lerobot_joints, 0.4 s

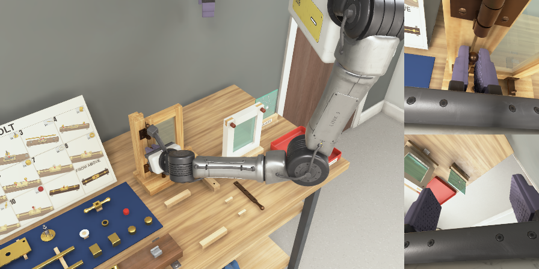R joints 129 -19 140 144 92 41 72, 297 -342 438, 0 0 -100, 0 -100 0, 94. L joints 8 3 -18 76 70 -44 104, 506 20 142, 47 -79 -39, -86 -51 0, 12. Torso joints 650. Camera 461 921 977, -9 -75 -65, -99 12 0
{"right_j1.pos": 128.9, "right_j2.pos": -19.4, "right_j3.pos": 140.0, "right_j4.pos": 143.7, "right_j5.pos": 91.8, "right_j6.pos": 41.3, "right_j7.pos": 71.6, "right_grip.pos": 100, "left_j1.pos": 7.5, "left_j2.pos": 3.1, "left_j3.pos": -17.7, "left_j4.pos": 76.5, "left_j5.pos": 69.9, "left_j6.pos": -44.1, "left_j7.pos": 103.6, "left_grip.pos": 13, "t1.pos": 650.3}

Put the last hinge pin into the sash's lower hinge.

{"right_j1.pos": 128.9, "right_j2.pos": -19.4, "right_j3.pos": 140.0, "right_j4.pos": 143.7, "right_j5.pos": 91.8, "right_j6.pos": 41.3, "right_j7.pos": 71.7, "right_grip.pos": 100, "left_j1.pos": 7.9, "left_j2.pos": 2.9, "left_j3.pos": -17.5, "left_j4.pos": 74.9, "left_j5.pos": 70.8, "left_j6.pos": -43.9, "left_j7.pos": 102.0, "left_grip.pos": 10, "t1.pos": 650.3}
